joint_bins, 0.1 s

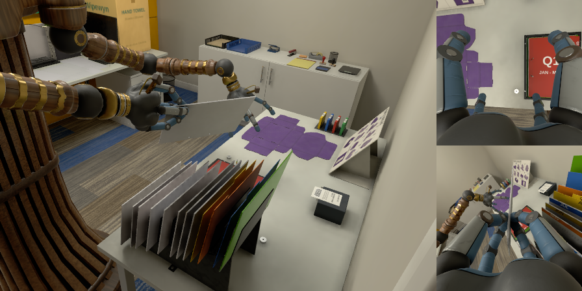R joints 45 112 -106 134 -11 -24 -77, 614 91 502, 46 83 -31, 4 -37 -93, 3, tips 0 -11 178, 12 1 178, 2 11 178, -10 -1 177. L joints 85 63 -83 99 58 -68 131, 721 610 237, 54 0 -84, 44 -86 28, 195, tips 0 110 179, 110 0 179, 0 -110 179, -110 0 179. Torso joints 400. Base. Camera 988 -654 896, -27 81 -53, 93 35 6

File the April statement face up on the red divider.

114 116 123 129 130 102 127 0 128 128 128 128 128 128 128 128 128 128 128 128 128 128 128 128 128 128 128 255 128 128 128 128 128 128 128 128 128 128 128 128 129 128 128 128
